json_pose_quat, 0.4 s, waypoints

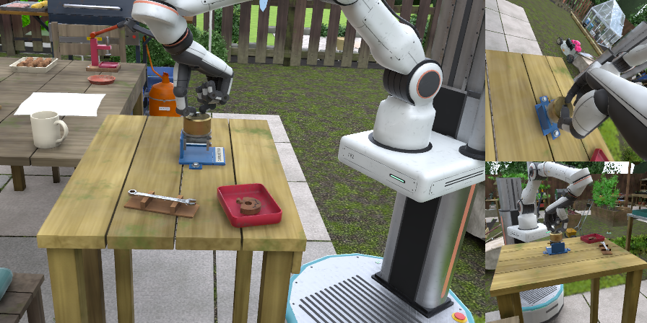R 600 -173 106, 0 -1 -100, -98 -21 0, 3, tips 25 49 154, 26 84 157, 9 61 102, -14 58 87, -31 56 79. Base. Camera 1139 784 477, -53 -75 -40, -83 55 6
{"arm": {"position": [0.600, -0.173, 0.106], "rotation": [0.002, 0.777, -0.629, 0.001], "gripper": 0.003, "thumb": [0.025, 0.049, 0.154], "index": [0.026, 0.084, 0.157], "middle": [0.009, 0.061, 0.102], "ring": [-0.014, 0.058, 0.087], "little": [-0.031, 0.056, 0.079]}, "base": [0.000, 0.000, 0.000]}

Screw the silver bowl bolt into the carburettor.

{"arm": {"position": [0.599, -0.175, 0.107], "rotation": [0.002, 0.961, -0.277, 0.000], "gripper": 0.002, "thumb": [0.025, 0.050, 0.154], "middle": [0.009, 0.062, 0.105], "ring": [-0.014, 0.058, 0.092], "little": [-0.030, 0.056, 0.081]}, "base": [0.000, -0.001, 0.001]}
